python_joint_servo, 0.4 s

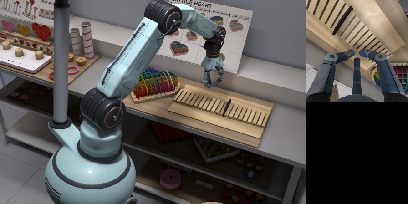R joints -5 32 84 -4 53 -121, 550 38 903, 2 -5 -100, -62 79 -5, 15, tips 0 -16 146, 14 8 146, -14 8 147. Torso joints 231. Base. Camera -546 -914 1906, 49 62 -61, 78 -62 0
arm.servo_j([-0.088, 0.566, 1.464, -0.077, 0.926, -2.103])
arm.gripper.move(0.015)
arm.move_thumb(0.000, -0.016, 0.146)
arm.move_index(0.014, 0.008, 0.146)
arm.move_middle(-0.014, 0.008, 0.147)
torso.move(0.231)
base.move(0.000, 0.000, 0.000)

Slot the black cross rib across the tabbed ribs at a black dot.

arm.servo_j([0.053, 0.620, 1.380, -0.057, 0.952, -2.042])
arm.move_thumb(0.000, -0.015, 0.147)
arm.move_middle(-0.013, 0.007, 0.146)
